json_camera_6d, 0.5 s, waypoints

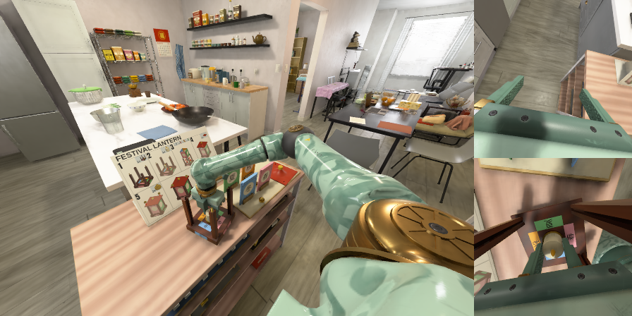R -100 211 608, 1 83 56, 89 25 -38, 36. L -539 273 88, -47 36 80, 71 -39 59, 110. Base. Head -45 33. Camera 571, 0 -84 -54
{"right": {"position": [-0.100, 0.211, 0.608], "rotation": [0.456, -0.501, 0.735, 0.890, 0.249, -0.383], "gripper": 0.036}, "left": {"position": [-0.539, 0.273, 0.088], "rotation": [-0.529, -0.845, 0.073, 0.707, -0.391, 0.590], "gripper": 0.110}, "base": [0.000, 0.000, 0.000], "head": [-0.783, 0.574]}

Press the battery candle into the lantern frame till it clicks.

{"right": {"position": [-0.101, 0.215, 0.609], "rotation": [0.451, -0.495, 0.743, 0.893, 0.244, -0.379], "gripper": 0.049}, "left": {"position": [-0.539, 0.274, 0.088], "rotation": [-0.529, -0.845, 0.073, 0.707, -0.392, 0.589], "gripper": 0.110}, "base": [0.000, 0.000, 0.000], "head": [-0.783, 0.574]}
